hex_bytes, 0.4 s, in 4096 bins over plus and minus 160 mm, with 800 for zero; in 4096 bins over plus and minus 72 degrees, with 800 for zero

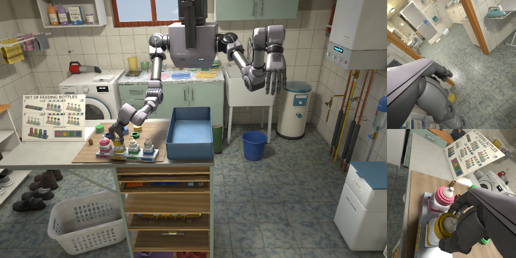R -447 743 1295, 0 100 0, -79 0 61, 51, tips 14 12 125, 23 79 125, 5 78 125, -12 43 56, -28 40 51. L 310 379 1084, 0 100 0, 18 0 98, 96, tips 15 12 123, 26 -105 124, 5 -106 125, -16 -106 122, -40 -102 103. Base. Camera 851, -1 47 88, 100 3 0

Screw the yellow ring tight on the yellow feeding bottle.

7FE7FD80A8017FE37253B7FF79C7FD81086E8028008728047FE7F882F8047EC834800800800800800800000800800800800800800800800800800800800800800800800800800
